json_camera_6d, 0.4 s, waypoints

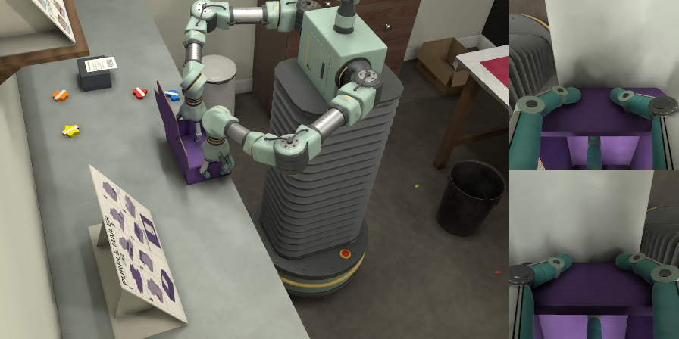R -224 -140 2054, -10 64 76, 99 16 -1, 63, tips 0 -40 147, 34 20 146, -35 20 146. L -136 -1 1903, -10 63 77, -60 58 -55, 45, tips 0 32 146, 26 -13 145, -28 -16 146. Base. Camera 2269, 6 -69 -72
{"right": {"position": [-0.224, -0.140, 2.054], "rotation": [0.125, -0.754, 0.645, 0.987, 0.158, -0.006], "gripper": 0.063, "thumb": [0.000, -0.040, 0.147], "index": [0.034, 0.020, 0.146], "middle": [-0.035, 0.020, 0.146]}, "left": {"position": [-0.136, -0.001, 1.903], "rotation": [0.792, 0.517, -0.326, -0.603, 0.578, -0.549], "gripper": 0.045, "thumb": [0.000, 0.032, 0.146], "index": [0.026, -0.013, 0.145], "middle": [-0.028, -0.016, 0.146]}, "base": [0.000, 0.000, 0.000]}

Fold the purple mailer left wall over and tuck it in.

{"right": {"position": [-0.223, -0.134, 2.060], "rotation": [0.127, -0.766, 0.631, 0.987, 0.164, 0.000], "gripper": 0.074, "thumb": [0.000, -0.040, 0.147], "index": [0.033, 0.020, 0.146], "middle": [-0.050, 0.026, 0.149]}, "left": {"position": [-0.137, 0.001, 1.905], "rotation": [0.791, 0.516, -0.330, -0.605, 0.579, -0.546], "gripper": 0.028, "thumb": [0.000, 0.026, 0.145], "index": [0.020, -0.012, 0.144], "middle": [-0.023, -0.013, 0.145]}, "base": [0.000, 0.000, 0.000]}
